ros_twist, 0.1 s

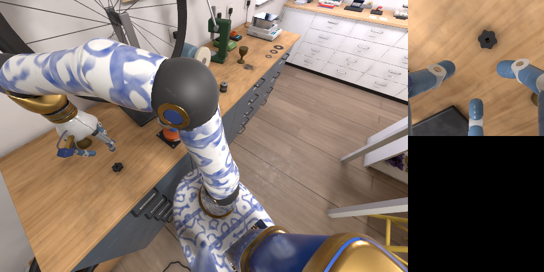R 382 262 158, -1 0 -100, 76 65 -1, 52, tips 0 -34 146, 29 17 146, -30 17 147. Base. Camera -1 111 554, 47 -32 -83, -57 -82 0

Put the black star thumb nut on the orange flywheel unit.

twist: {linear: {x: -0.005, y: 0.067, z: -0.199}, angular: {x: -0.01, y: -0.01, z: 0.36}}
gripper: {position: 0.053}
thumb: {thumb_x: 0.000, thumb_y: 0.000, thumb_z: 0.000}
index: {index_x: 0.000, index_y: 0.000, index_z: 0.000}
middle: {middle_x: 0.000, middle_y: 0.000, middle_z: 0.000}
cmd_vel: {linear: {x: 0.000, y: 0.000}, angular: {z: 0.00}}
